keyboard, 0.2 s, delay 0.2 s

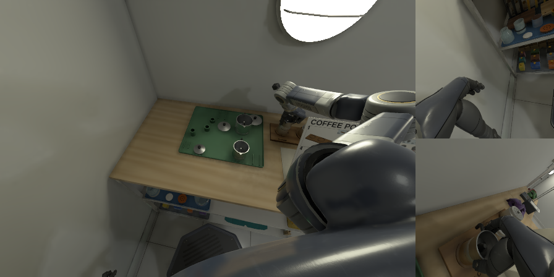R 416 567 537, 0 100 -1, 97 0 25, 47, tips 15 13 124, 23 75 125, 7 74 125, -10 43 56, -22 42 51. L -376 856 -125, 0 100 0, 50 0 -87, 96, tips 15 12 123, 21 -106 124, 4 -106 125, -13 -107 122, -28 -104 102. Base. Camera 1458, 0 80 60, 100 0 0

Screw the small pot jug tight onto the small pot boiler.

R> f5 q1 x15
